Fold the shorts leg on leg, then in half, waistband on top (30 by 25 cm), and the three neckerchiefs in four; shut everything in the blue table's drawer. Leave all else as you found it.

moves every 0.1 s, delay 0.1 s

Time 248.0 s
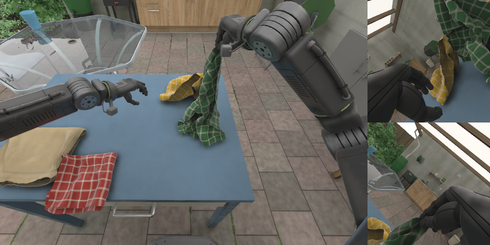C550 R526550366486584552476446581000t513535606i519542606m505542608r489539602l477540592e594567298 L460602364528590532441543431032t513483604i518439605m503439606r489438602l477436592e385563279 E500550

R493456494498498500500e502448505
R494459494498498500500e501452502 Le501502501
R495461494e498458501
R495466494498499500500e498461499
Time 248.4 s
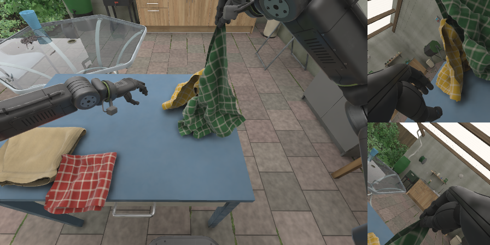C550 R523535364485586549475449582000t513535606i519542606m505542608r489539602l477540592e594550299 L460601364528590533441543431032t513483604i518439605m503439606r489438602l477436592e385563279 E500550

R495471495e498467498
R497480496499499500500
hold
hold
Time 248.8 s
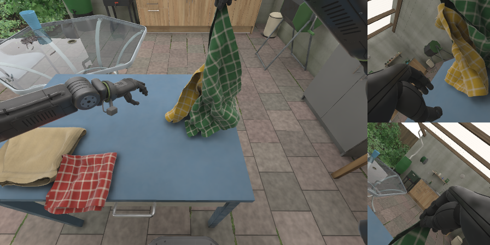C550 R522527363485587548474450583000t513535606i519542606m505542608r489539602l477540592e594542299 L460602364528590533441543431032t513483604i518439605m503439606r489438602l477436592e385563279 E500550

hold
hold
hold
hold
